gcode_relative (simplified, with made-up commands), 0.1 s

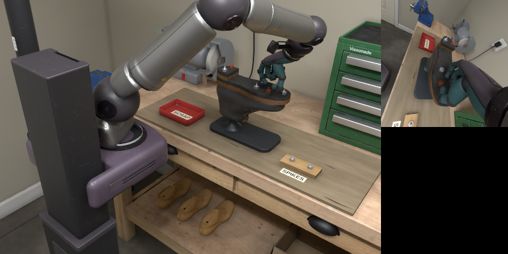R 524 -172 231, -1 0 -100, 36 93 -1, 14, tips 17 26 106, 17 68 107, 6 43 74, -10 40 65, -21 39 58. Base. Camera -453 -669 727, 66 55 -51, 65 -76 1

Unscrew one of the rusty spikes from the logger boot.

G91 G1 X0.5 Y-0.3 Z0.1 A-0.6 B0.0 C-10.6 S14.8
